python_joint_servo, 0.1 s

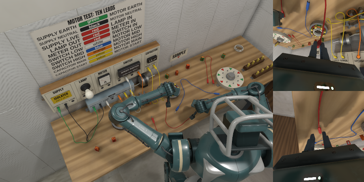R joints 93 9 -109 108 61 -96 135, 433 -42 43, 49 -32 -81, 54 84 -1, 26. L joints 131 56 -123 126 81 -55 51, 466 181 198, 54 -21 -82, 37 93 1, 12. Torso joints 366. Base. Camera -273 408 1288, 56 -2 -83, -4 -100 -1
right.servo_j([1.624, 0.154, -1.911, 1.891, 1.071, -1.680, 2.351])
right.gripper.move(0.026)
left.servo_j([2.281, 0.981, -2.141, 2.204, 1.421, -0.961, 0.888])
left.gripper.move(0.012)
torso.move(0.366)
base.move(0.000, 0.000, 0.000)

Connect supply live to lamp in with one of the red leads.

right.servo_j([1.618, 0.151, -1.912, 1.881, 1.070, -1.680, 2.354])
left.gripper.move(0.000)
